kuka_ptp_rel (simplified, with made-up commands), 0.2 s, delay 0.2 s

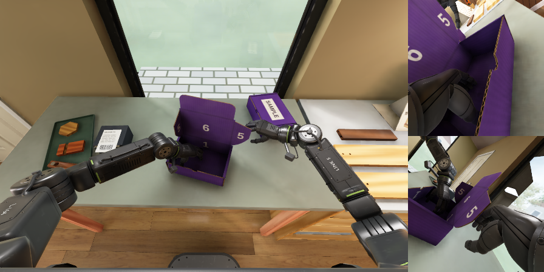R joints 20 38 -22 85 -76 51 110, 540 -175 981, 26 48 -84, 40 74 54, 30, tips 13 18 105, 17 61 105, 3 61 105, -10 61 102, -23 63 91. L joints 45 33 -75 88 60 -40 -12, 490 52 873, 1 -1 -100, -48 88 -1, 71, tips 12 4 104, 17 -81 105, 3 -79 104, -11 -81 102, -24 -81 89. Torso joints 857. Base. Head 0 52. Camera 125 -1 1520, 62 0 -79, 0 -100 0

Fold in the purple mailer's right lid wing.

R: PTP_REL {A1 2.81, A2 4.27, A3 -7.37, A4 0.00, A5 6.60, A6 -4.87, A7 -1.99}
R: GRIP(30.5)
L: GRIP(69.5)
L: SET_thumb({thumb_x 0.1, thumb_y -1.0, thumb_z 0.2})
